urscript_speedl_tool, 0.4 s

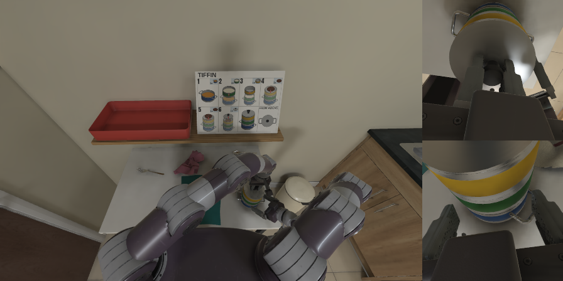R 264 871 321, -53 56 63, 77 1 64, 94. L 228 782 367, -1 100 0, 100 1 0, 24. Base. Head 0 48. Camera 944, 0 74 67, 100 0 0

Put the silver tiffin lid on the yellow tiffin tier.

speedl(in_tool([0.000, 0.000, 0.000, 0.00, 0.00, 0.00]), a=5) # right
rq_move(1) # right
speedl(in_tool([0.000, 0.000, -0.016, 0.00, 0.00, 0.00]), a=5) # left
rq_move(255) # left
set_base([0.000, 0.000, 0.000])
set_head([0.00, 0.00])
